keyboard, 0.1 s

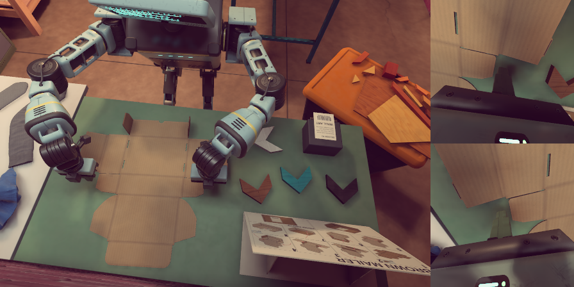R -421 868 311, -1 100 0, 100 1 -6, 0. L -4 868 291, 0 100 0, 100 0 -6, 0. Base. Camera 899, 2 89 46, 100 -2 0

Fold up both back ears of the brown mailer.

R> d1 f6 s1 L> f6 s1
